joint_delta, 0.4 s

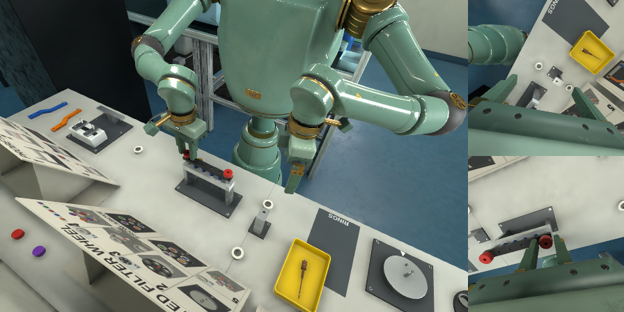R joints 61 14 -66 87 104 -127 -67, 454 -45 152, -1 0 -100, -7 -100 0, 31. L joints 61 47 -59 113 120 -130 -143, 411 230 212, 1 0 -100, 93 37 1, 110. Torso joints 484. Base. Camera 809 280 642, -61 -31 -73, -50 87 5

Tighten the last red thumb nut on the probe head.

R463483551500489441015500 L499500500500499500500501 B500500500
